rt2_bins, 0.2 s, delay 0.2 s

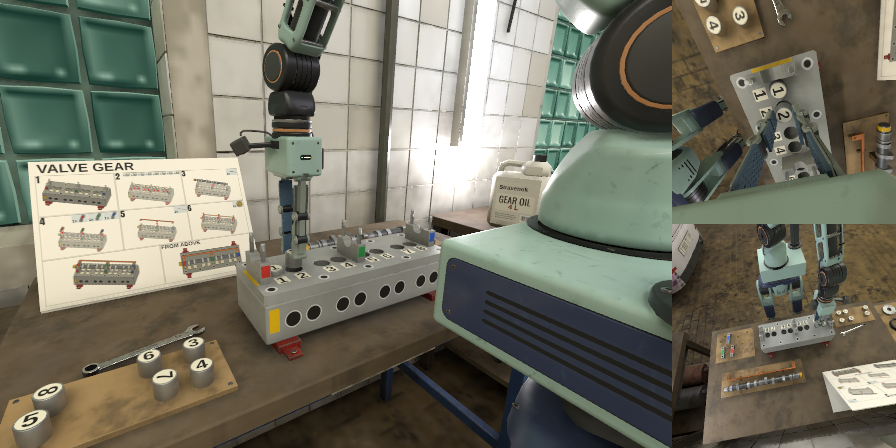R 424 152 967, 0 0 -100, 100 0 0, 29. Base. Camera -89 393 1159, 81 -52 -27, -53 -85 2

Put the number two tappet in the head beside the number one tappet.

0 128 128 124 128 128 128 216 128 128 128
